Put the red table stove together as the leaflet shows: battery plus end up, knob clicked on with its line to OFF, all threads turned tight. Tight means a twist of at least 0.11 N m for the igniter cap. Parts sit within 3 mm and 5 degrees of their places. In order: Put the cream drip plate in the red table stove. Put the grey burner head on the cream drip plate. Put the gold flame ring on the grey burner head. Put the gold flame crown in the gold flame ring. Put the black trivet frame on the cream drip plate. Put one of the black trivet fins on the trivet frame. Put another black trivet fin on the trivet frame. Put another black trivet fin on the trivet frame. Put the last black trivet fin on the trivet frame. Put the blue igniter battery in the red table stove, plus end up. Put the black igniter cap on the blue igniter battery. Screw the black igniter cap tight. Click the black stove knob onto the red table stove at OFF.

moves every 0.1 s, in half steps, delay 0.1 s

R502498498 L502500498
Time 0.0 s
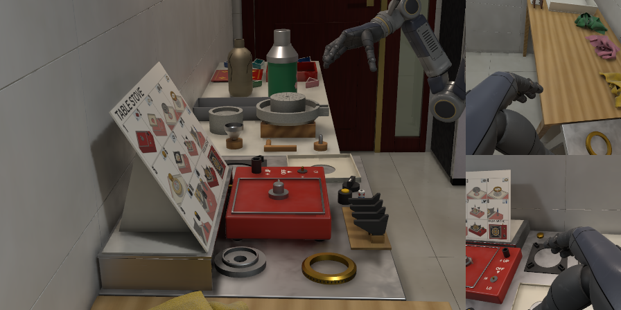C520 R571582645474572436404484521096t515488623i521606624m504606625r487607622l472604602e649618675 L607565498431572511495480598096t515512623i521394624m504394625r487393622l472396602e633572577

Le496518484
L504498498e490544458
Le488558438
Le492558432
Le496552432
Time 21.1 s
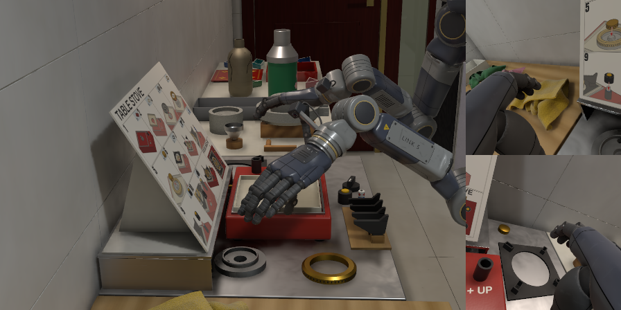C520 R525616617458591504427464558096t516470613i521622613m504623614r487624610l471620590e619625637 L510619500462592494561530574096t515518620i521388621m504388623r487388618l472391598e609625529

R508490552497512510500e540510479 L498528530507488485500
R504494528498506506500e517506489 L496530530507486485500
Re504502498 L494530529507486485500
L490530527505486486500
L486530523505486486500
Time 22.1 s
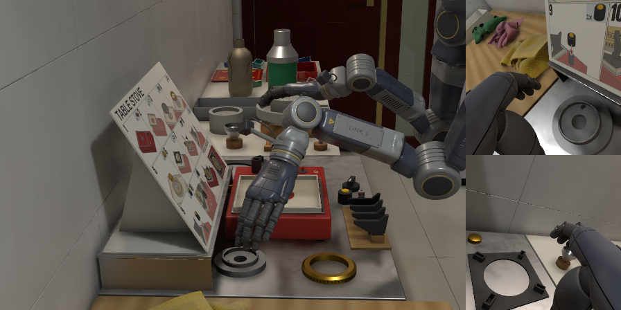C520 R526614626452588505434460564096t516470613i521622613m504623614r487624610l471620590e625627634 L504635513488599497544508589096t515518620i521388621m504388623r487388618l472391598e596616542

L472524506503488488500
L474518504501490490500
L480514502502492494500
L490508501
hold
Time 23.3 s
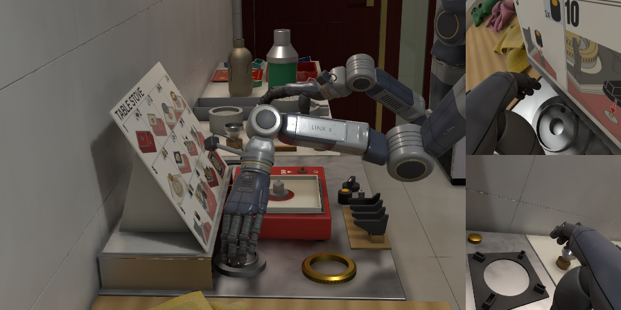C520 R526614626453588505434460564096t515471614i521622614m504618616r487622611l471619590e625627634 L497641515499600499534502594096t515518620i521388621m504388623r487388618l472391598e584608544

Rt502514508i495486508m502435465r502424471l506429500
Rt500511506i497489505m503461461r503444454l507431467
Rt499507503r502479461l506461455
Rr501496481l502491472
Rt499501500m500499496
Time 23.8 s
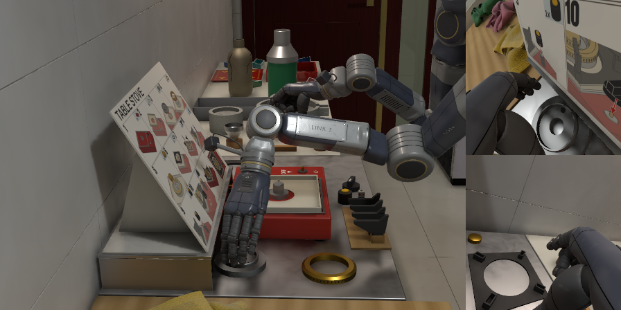C520 R526614626453588505434460564073t516487623i515606624m506544577r490541570l479538566e625627634 L497641515499600499534502594096t515518620i521388621m504388623r487388618l472391598e584608544

Rr500500498l500500498 L502502498
L502516498
Rr500500499l500500498 L500530498
L500536498
Rl501500498 L502532498
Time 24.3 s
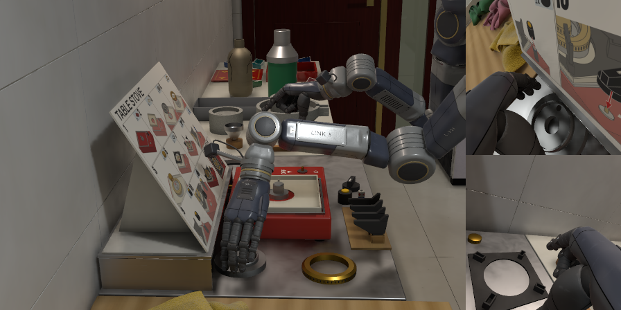C520 R526614626453588505434460564072t515488623i515606624m506544574r490540566l478539561e625627634 L497647515499600499534502594096t515518620i521388621m504388623r487388618l472391598e585610543

L502518500
Rl500500499 L502504500
hold
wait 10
L502482498
L502466498e493488513
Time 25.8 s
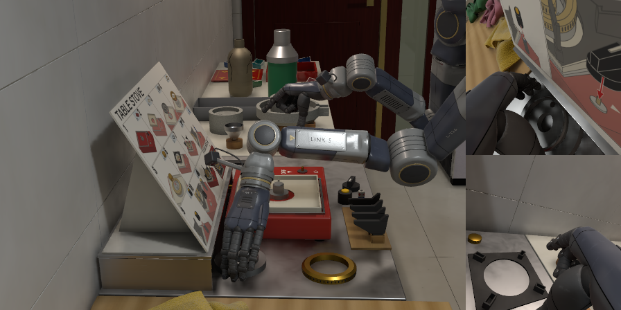C520 R526614626453588505434460564072t515488623i515606624m506544574r490540566l478539560e625627634 L497649515499600499534502594096t515518620i521388621m504388623r487388618l472391598e585610543

L502462500
L502470500
L502482500
hold
hold
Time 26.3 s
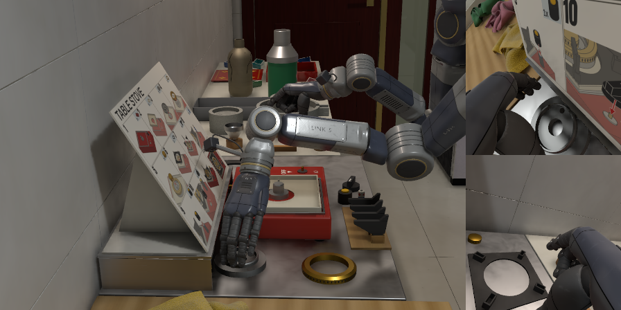C520 R526614626453588505434460564072t515488623i515606624m506544574r490540566l478539560e625627634 L497642515499600499534502594096t515518620i521388621m504388623r487388618l472391598e584608545

L502500498
hold
hold
L502500498
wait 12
L502516500
L502532500498500500500
L502534500
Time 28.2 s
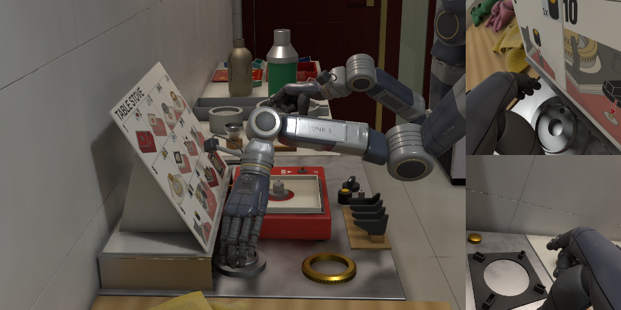C520 R526614626452588505434460564072t515488623i515606624m506544574r490540566l478539560e625627634 L497645515499600498534502594096t515518620i521388621m504388623r487388618l472391598e585609544

L500526500500500500500
L502516500
hold
hold
hold
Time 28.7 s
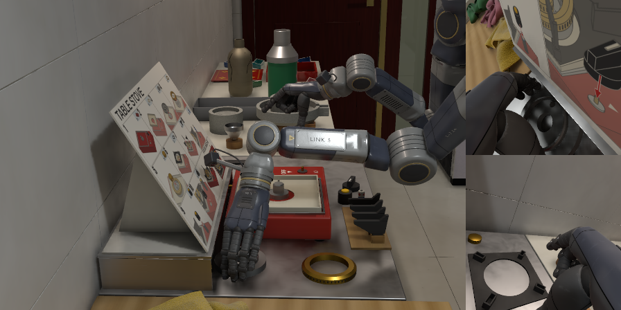C520 R526614626453588505434460564072t515488623i515606624m506544574r490540566l478539560e625627634 L497650515499600498534502594096t515518620i521388621m504388623r487388618l472391598e585610543

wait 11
L502482498
L502466498
L502462500
L502470500
L502482500
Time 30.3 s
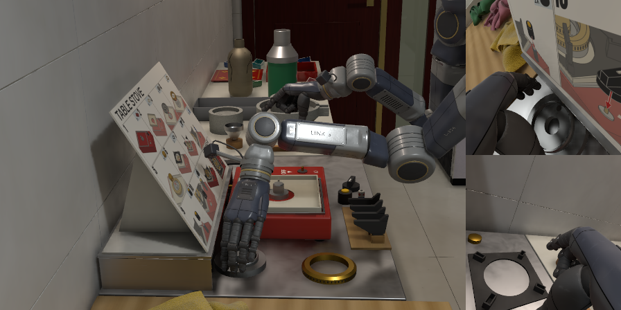C520 R526614626452588505434460564072t515488623i515606624m506544574r490540566l478539560e625627634 L497644515499600498534502594096t515518620i521388621m504388623r487388618l472391598e584609544

hold
hold
hold
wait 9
L500514498
L500530498
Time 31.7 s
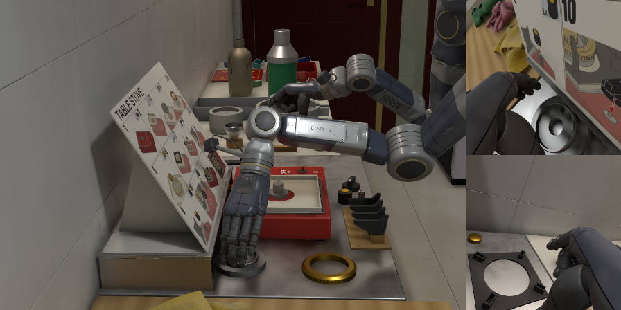C520 R526614626453588505434460564072t515488623i515606624m506544574r490540566l478539560e625627634 L497642515499600498534502594096t515518620i521388621m504388623r487388618l472391598e584609544

L502536498
L502528500
L502516500
hold
hold
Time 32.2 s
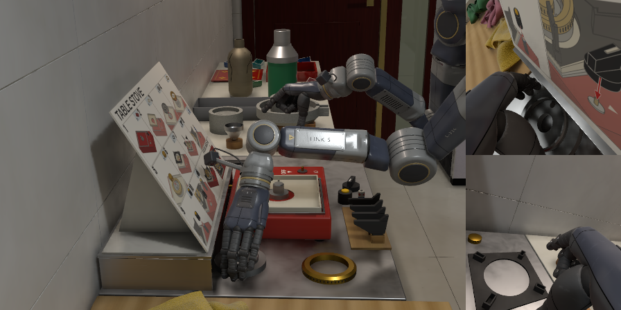C520 R526614626453588505434460564072t515488623i515606624m506544574r490540566l478539560e625627634 L497650515500600498534502594096t515518620i521388621m504388623r487388618l472391598e585610543

hold
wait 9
L502480498
L502464498
L502462500
L502470500
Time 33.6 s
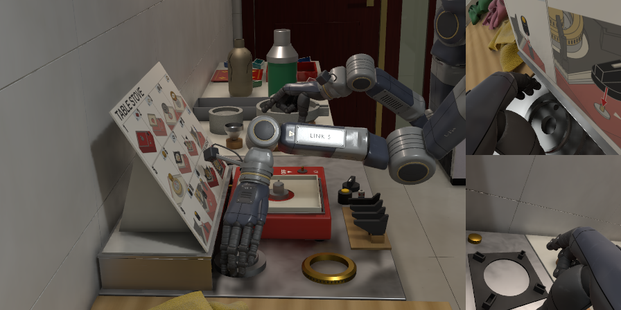C520 R526614626453588505434460564072t515488623i515606624m506544574r490540566l478539560e625627634 L497645515499600498534502594096t515518620i521388621m504388623r487388618l472391598e584609544

L502482500
hold
hold
hold
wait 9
L502516498502500500500
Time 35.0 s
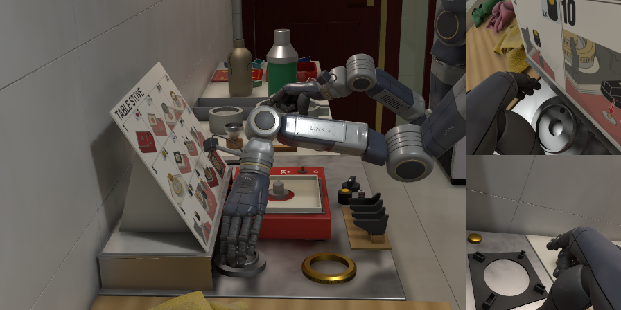C520 R526614626453588505434460564072t515488623i515606624m506544574r490540566l478539560e625627634 L497642515500600498534502594096t515518620i521388621m504388623r487388618l472391598e584608544

L502532498
L502536498e506504500
L502528500
L502516500
hold
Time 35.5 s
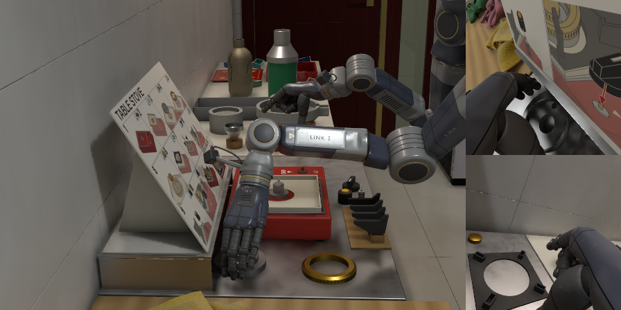C520 R526614626453588505434460564072t515488623i515606624m506544574r490540566l478539560e625627634 L497649515500600499534501594096t515518620i521388621m504388623r487388618l472391598e585610543

hold
hold
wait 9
L502480500
L502464500
L502462500
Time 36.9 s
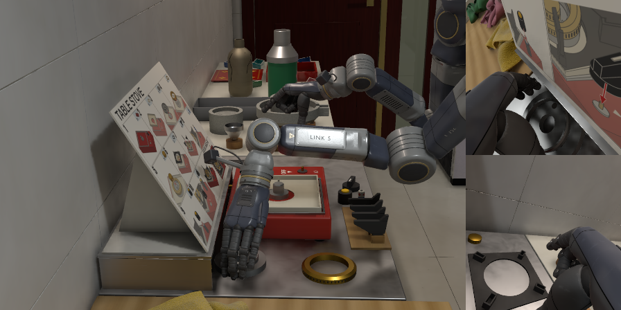C520 R526614626453588505434460564072t515488623i515606624m506544574r490540566l478539560e625627634 L497646515500600499534501594096t515518620i521388621m504388623r487388618l472391598e584609544

L502470500
hold
L502494498
hold
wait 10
L502516500500502502500
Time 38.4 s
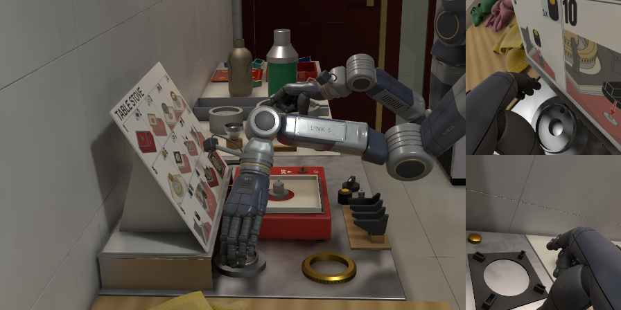C520 R526614626453588505434460564072t515488623i515606624m506544574r490540566l478539560e625627634 L497642515500600499534501594096t515518620i521388621m504388623r487388618l472391598e584608544

L502532500
L504534500
L502526498
L502516498
hold
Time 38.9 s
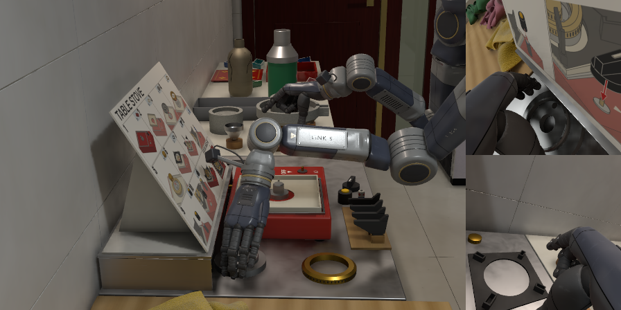C520 R526614626453588505434460564072t515488623i515606624m506544574r490540566l478539560e625627634 L497649515499600499535502594096t515518620i521388621m504388623r487388618l472391598e585610543

hold
L502498500
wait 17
Lt500497502i500511504m500512503
Lt501488505i500517505m500518502
Lt502484504i500517504m500518501
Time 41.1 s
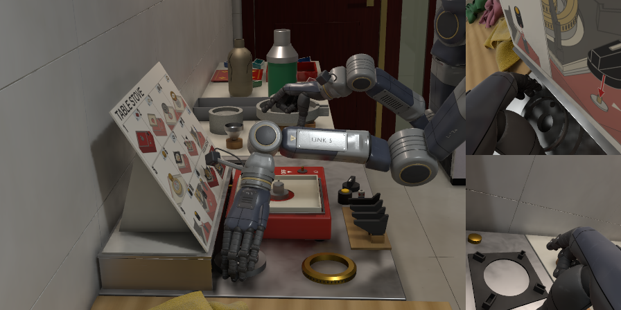C520 R526614626453588505434460564072t515488623i515606624m506544574r490540566l478539560e625627634 L497649515499600499535502594096t515516621i521394624m504394624r487388618l472391598e585610543

Lt502484503i500515503m500507501
Lt502486502i501518502m500515501
L502502500500500500500t502483502i501518502m500516500
L502502500t502481502
Lt501478503i500513501m500512499
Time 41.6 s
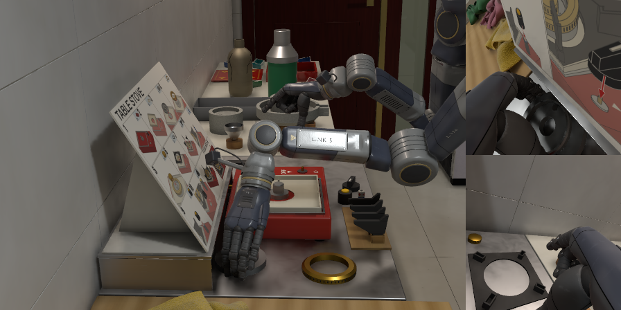C520 R526614626452588505434460564072t515488623i515606624m506544574r490540566l478539560e625627634 L497649515499600498535503594092t518512622i522405626m504405625r487388618l472391598e585610543

hold
Lt499479503i500514501
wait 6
Rt500511502i500495502 L506482500502504500500
Rt500518502i500489502 L510466499502510500500
Rt500516501i500489501 L516458501500518500500
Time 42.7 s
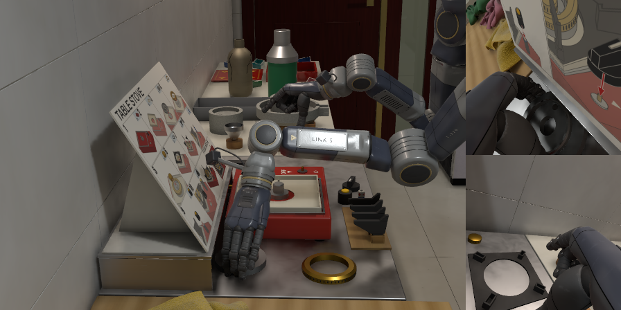C520 R525614626453588505434461564065t515493624i515603625m506544574r490540566l478539560e625627634 L497647515499600498537502593092t519512622i522405626m504405625r487388618l472391598e587611543

Rt500511500i500488500 L520460500500526500500
Rt500511500i500490500 L522464502500530500500
Rt500507500i500488500 L520466504500530500500
Rt500503500i500499500 L521468506502530498500e520508500
Rt501512499i501491500m500500499r500500499l501501499 L521470508502530498500e518508501
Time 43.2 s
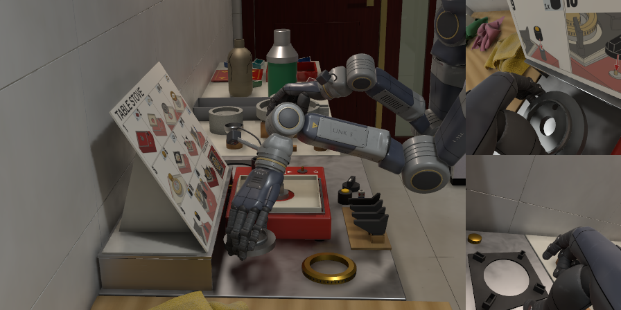C520 R526614626452588505434460564037t515512625i515585626m506544574r490540566l478539560e625627634 L502639516498600498557502582092t519512622i522405626m504405625r487388618l472391598e592615542

Rt500501500i500497500m501500500r500499500l501500500 L521470512500532500500e518510497
Rt500501500i500496500r500499500 L521470512500532500500
Ri499499500r500500501 L519472517500530500500
Rt500499500r500501500 L518474519500530500500
Rm499500500 L518474521500530500500
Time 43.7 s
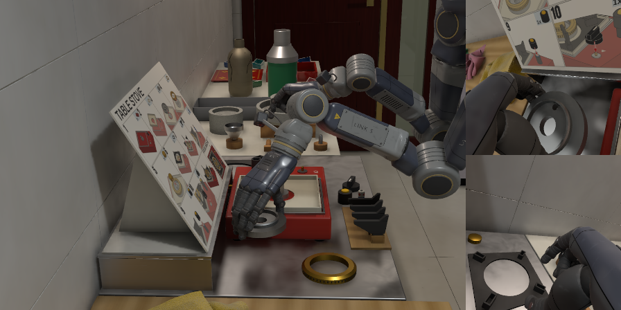C520 R526614626453588505434460564031t515516625i515579626m507544574r490540566l479539560e625627634 L507630520499600499580502560092t519512622i522405626m504405625r487388618l472391598e598618541

L518476521502530500500
L518478523502530500500
L516478525500530500500
L516480527500530500500
L514482529500530500500
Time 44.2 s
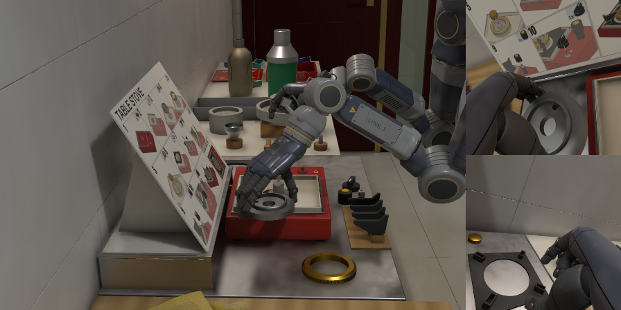C520 R526614626453588505434460564031t515515624i515579626m506544574r490540566l479539560e625627634 L511624527498600499594502535092t519512622i523405626m504405625r487388618l472391598e600619540

L514484529500530500500
L513486531500530500500
L513488531502530500500
L513488531502532498500
L511490531500532500500
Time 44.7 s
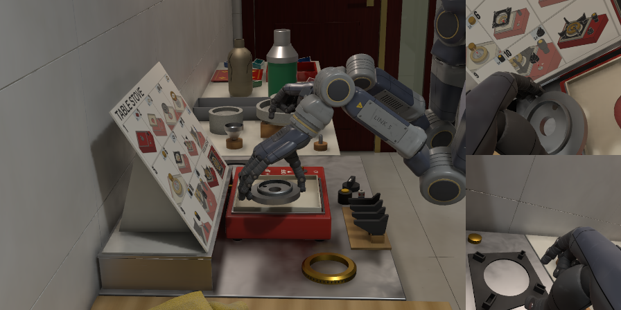C520 R526614626453588505434460564031t515515624i515579626m506544574r490540566l479539560e625627634 L514621534499600500600501510092t519512622i523405626m504406625r487388618l472391598e600619539

L511490533500530500500
L511492533502530500500e499496508
L509494533502530500500
L509496535500530500500
L509498535500530500500
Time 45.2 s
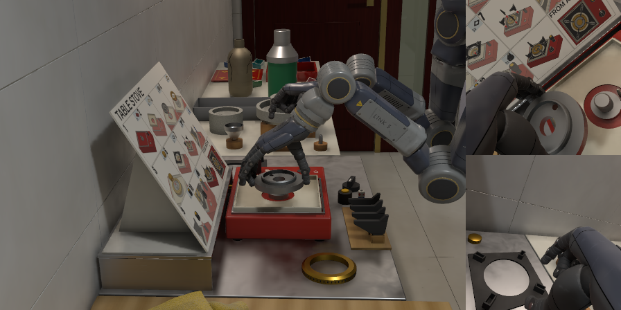C520 R526614626452588505434460564031t515515624i515579626m506544574r490540566l479539560e625626634 L517620544499600501598501480092t519512622i523405626m504406625r487388618l472391598e600619540

L509498533502530500500
L507500534502530500500
L505502534500530502500
L507504534500530502500
L507506532502530500500
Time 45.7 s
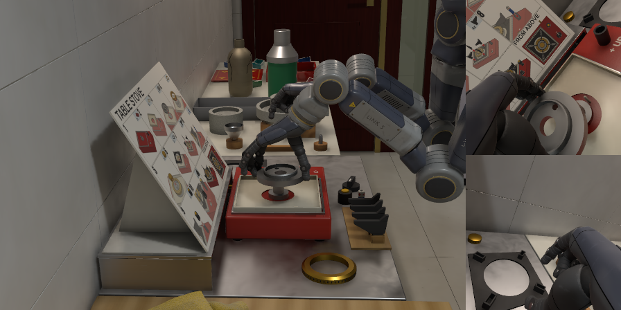C520 R526614626453588505434460564031t515515624i515579626m506544574r490540566l479539560e625626634 L518620554499600501587502451092t519512622i523405626m504405625r487388618l472391598e599618540

L505510532502530500500
L504518528500528500500
L504522522500524500500
L503514510500514500500
hold
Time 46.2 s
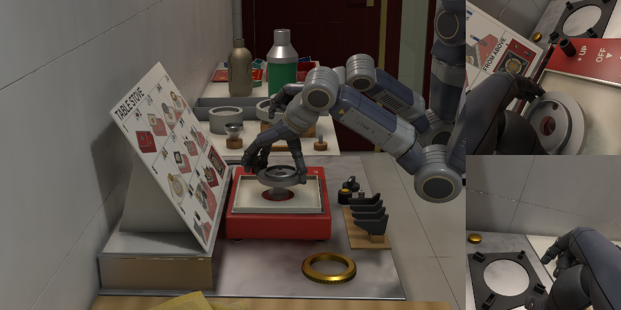C520 R525614626453588505434460564031t515515624i515579626m506544574r490540566l479539560e625626634 L519625562499600501572501430092t519512622i523405626m504405625r487388618l472391598e598619539

hold
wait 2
L502498500
R504500498
hold
hold
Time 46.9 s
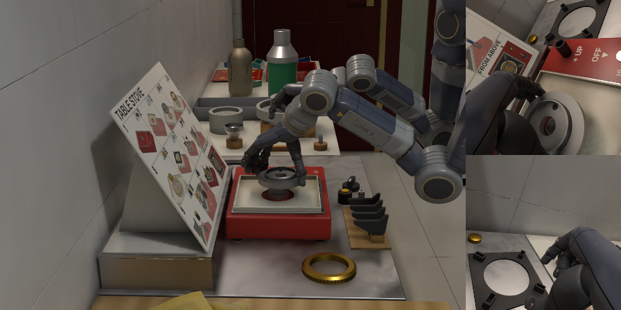C520 R526614626452588505434460564031t515515624i515579626m506544574r490540566l479539560e626627633 L519625562499600501571501430092t519512622i523405626m504406625r487388618l472391598e598619539

hold
L500498498502502502500
L496498498502504502500
L494500500502504502500
L498504500
L502508498
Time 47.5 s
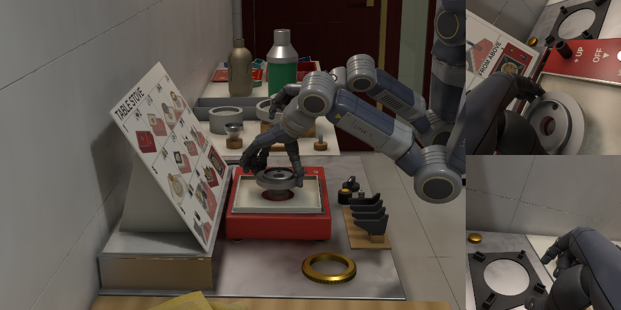C520 R526614626453588505434460564031t515515624i515579626m506544574r490540566l479539560e626627633 L518626562498600503570503428092t519512622i523405626m504406625r487388618l472391598e598619539

L502508498
L502508500
L502508500
L502508500
L502510500
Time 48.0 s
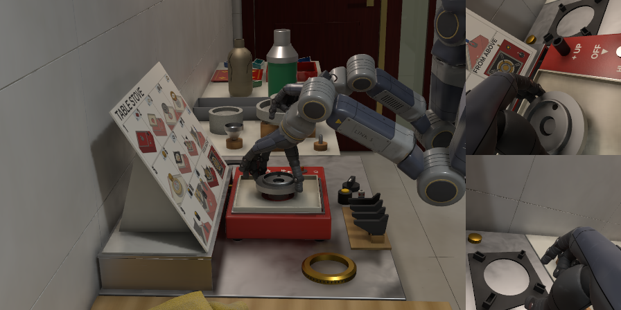C520 R526614626453588505434460564031t515515624i515579626m506544574r490540566l479539560e626627633 L518629562498600503570503428092t519512622i523405626m504405625r487388618l472391598e599620538

L502510500
L502508498
L502508498e504500504
L502508498
L502506500
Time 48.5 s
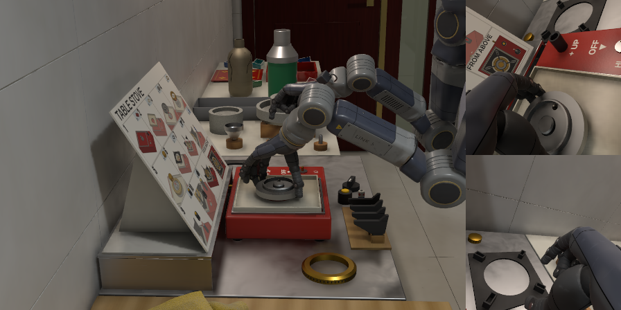C520 R526614626453588505434460564031t515515624i515579626m506544574r490540566l479539560e626627633 L518632562498600503570503428092t519512622i523405626m504406625r487388618l472391598e601620537

hold
hold
L502500498t499484503i500510501m500508500
L504496498t500495501i500503500m500503500
L504496496t500501499i500499500m500499500r500499499l500499499
L502496498t500503498i500499500m500499500r500497498l500498498
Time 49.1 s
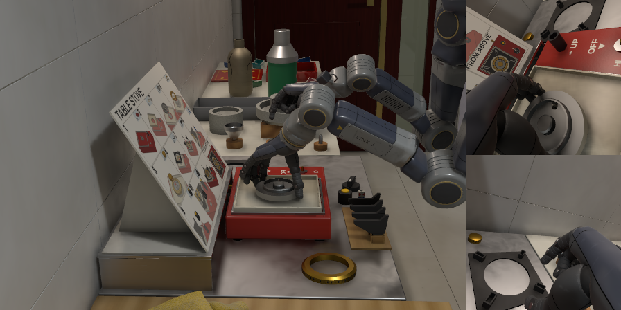C520 R526614626453588505434461564031t515515624i515579626m506544574r490540566l479539560e626627633 L518632562498600503570503428094t519512622i522403625m504404625r487388618l472390598e601620537

Lt499504498i500498501m500498500r500496498l500496497
Lt500505498i500497500m500497500r500495497l500495497
Lt497507496i499488495m500485497r500494496l500496497
L502498498t498505498i499489495r500497498l501500500
Lt498501500i499488495r500501501l501504503
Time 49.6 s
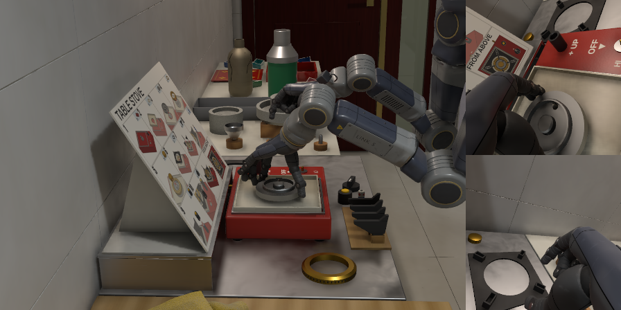C520 R526614626452588505434460564031t515515624i515579626m506544574r490540566l479539560e626627633 L518631562498600503570503428096t517521618i522395624m504391623r487380614l472386595e601620537

Lt500497502r500505503l499502502
R502498502 L502496500t499498501i500496497r500503502l499502501
R497496516502502500500 L504480498500500502500t499500499i500498498r500505503
R493492535506502500500 L505464492502498506500t499499501i500497498
R490490549508502501500 L514460471505492514500
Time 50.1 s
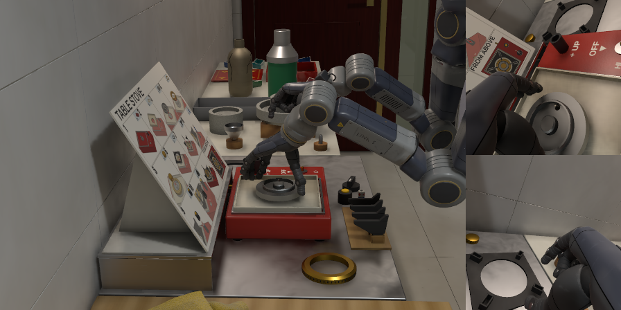C520 R525613630453588508435459564031t515515624i515579626m506544574r490540566l479539560e625626635 L518627561496600503570505429096t515519619i521393624m504388622r487387618l472391598e600620538

R488490555506502502500 L524468448506488522500
R490490549506502502500 L532486429508484525500
R493492535 L537502417508482525500
R497496518 L539514409508480519500
R500498504502500500500 L537522409507480513500
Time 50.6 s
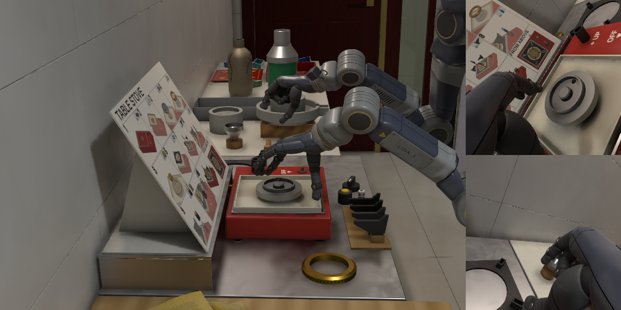C520 R522612641452587512436456563031t515515624i515579626m506544574r490540566l479539560e625625638 L525624545476597507576524440096t515518620i521393624m504388622r487388618l472391598e613627526

L535528409506482504500
L533530411504482496500
L531534415501480486500
L529538417498480478500
L526540424496482474500
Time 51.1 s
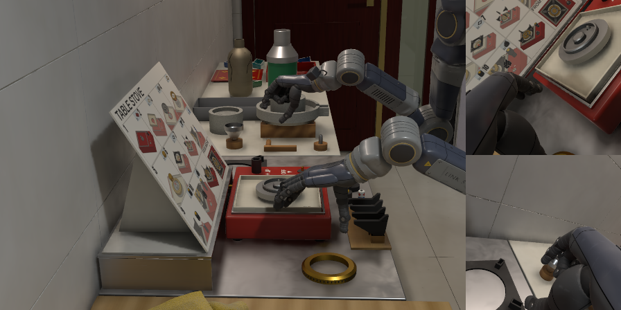C520 R522612641452587512435456562031t515515624i515579626m506544574r490540566l479539560e625625638 L534633519480598506588521457096t515518620i521393624m504388622r487388618l472391598e632629506

L523542436494484472500
L516540453494488474500
L512536469497492482500
L507520485497496490500
L504506494
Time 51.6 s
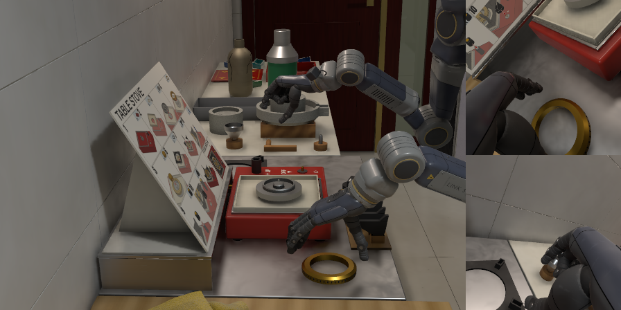C520 R522612641452587512435456562031t515515624i515579626m506544574r490540566l479539560e625625638 L539643507498600501594503465096t515518620i521393624m504388622r487388618l472391598e629629509

hold
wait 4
L500498502
hold
L502500502
hold
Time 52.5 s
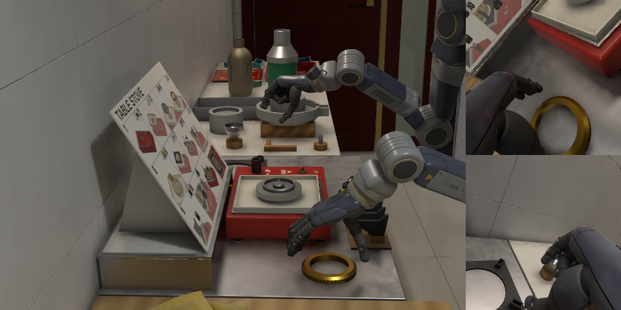C520 R522612641452587512435456562031t515515624i515579626m506544574r490540566l479539560e625625638 L539643507498600501594502466096t515518620i521393624m504388622r487388618l472391598e629629509

hold
L502512498500498500500
L504526496
R502498500 L504532498
L502526500e522496474
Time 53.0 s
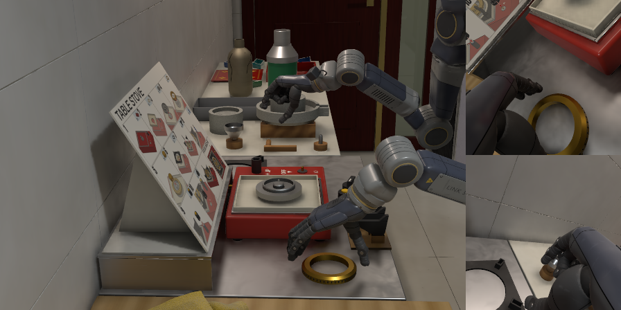C520 R522612641452587512435456562031t515515624i515579626m506544574r490540566l479539560e625625638 L539647507499600500594501466096t515518620i521393624m504388622r487388618l472391598e632629506

Re499496508 L500516500e513496483
Le504500494
hold
Li500495497
Li500499500m500508504
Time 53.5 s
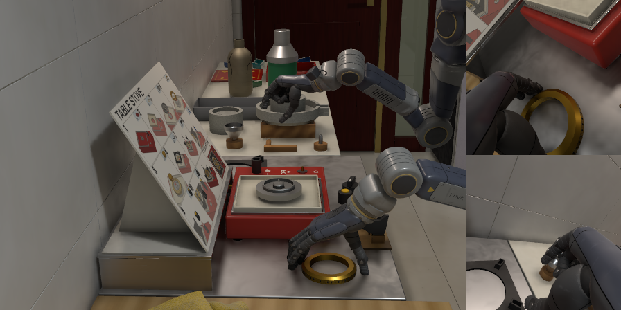C520 R522612641452587512436456562031t515515624i515579626m506544574r490540566l479539560e625625639 L539650507498600501594502466096t515518620i521393624m504388622r487388618l472391598e634628504

Lt501487504i501501501m500520503
Lt503477505i501509503m500510503
Lt503478504i501510503m500511501
Lt503481502i500505501m500520500
Li500503501m500522500
